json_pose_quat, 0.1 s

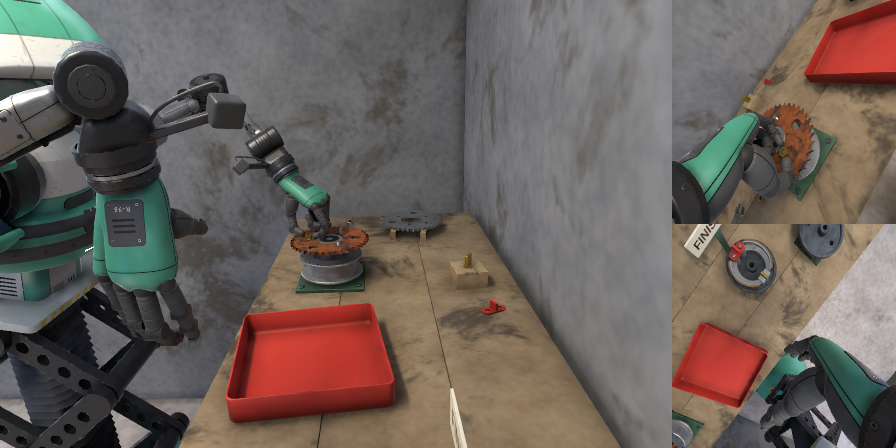R 451 -336 1046, 1 74 -67, -1 -67 -74, 96, tips 15 -12 123, 21 106 124, 4 106 125, -13 107 122, -28 104 102. L 503 134 911, 0 1 -100, -89 46 1, 10, tips 18 -30 107, 18 -65 108, 6 -44 74, -10 -41 64, -22 -40 58. Base. Camera 654 -775 1249, -10 94 -32, 99 8 -7
{"right": {"position": [0.451, -0.336, 1.046], "rotation": [0.408, -0.913, 0.005, -0.001], "gripper": 0.096, "thumb": [0.015, -0.012, 0.123], "index": [0.021, 0.106, 0.124], "middle": [0.004, 0.106, 0.125], "ring": [-0.013, 0.107, 0.122], "little": [-0.028, 0.104, 0.102]}, "left": {"position": [0.503, 0.134, 0.911], "rotation": [0.002, -0.521, 0.853, 0.006], "gripper": 0.010, "thumb": [0.018, -0.030, 0.107], "index": [0.018, -0.065, 0.108], "middle": [0.006, -0.044, 0.074], "ring": [-0.010, -0.041, 0.064], "little": [-0.022, -0.040, 0.058]}, "base": [0.000, 0.000, 0.000]}

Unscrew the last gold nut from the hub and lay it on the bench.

{"right": {"position": [0.451, -0.336, 1.045]}, "left": {"position": [0.505, 0.133, 0.910], "rotation": [0.000, -0.365, 0.931, 0.002], "thumb": [0.018, -0.029, 0.106], "ring": [-0.010, -0.041, 0.065], "little": [-0.022, -0.040, 0.059]}}
